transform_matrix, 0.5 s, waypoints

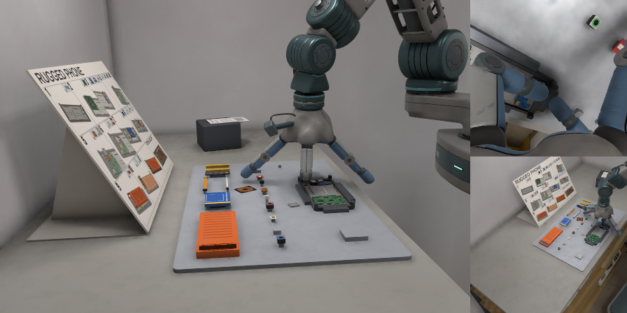R 459 51 6, 3 -10 -99, -9 -99 10, 9, tips 0 -14 127, 125 0 138, 0 14 128, -125 0 137. Camera 524 933 286, 9 -97 -24, -100 -8 -4
matrix: 0.996 -0.088 0.031 0.459 -0.085 -0.991 -0.099 0.051 0.040 0.096 -0.995 0.006; gripper: 0.009; thumb: 0.000 -0.014 0.127; index: 0.125 0.000 0.138; middle: 0.000 0.014 0.128; ring: -0.125 0.000 0.137

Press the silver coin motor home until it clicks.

matrix: 0.995 -0.090 0.029 0.460 -0.087 -0.991 -0.104 0.049 0.038 0.101 -0.994 -0.006; thumb: 0.000 -0.014 0.128; index: 0.124 0.000 0.138; ring: -0.124 0.000 0.138
